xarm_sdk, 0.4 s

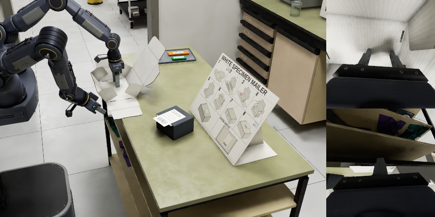R 450 -197 821, 62 25 -74, -37 93 0, 0. L 562 38 835, 0 0 -100, -1 100 0, 55. Base. Camera 286 -1653 1740, 25 81 -53, 95 -30 0
right.set_servo_cartesian([450.1, -197.0, 821.1, 179.9, 42.0, -158.5])
right.set_gripper_position(0)
left.set_servo_cartesian([562.5, 38.5, 834.8, -180.0, 0.1, -179.5])
left.set_gripper_position(423)
base.move(0.0, 0.0, 0.0)

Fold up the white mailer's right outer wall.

right.set_servo_cartesian([479.6, -193.1, 786.8, 179.3, 46.7, -161.2])
left.set_servo_cartesian([561.6, 39.4, 823.1, -179.9, -0.1, -179.6])
base.move(0.0, -0.1, 0.0)
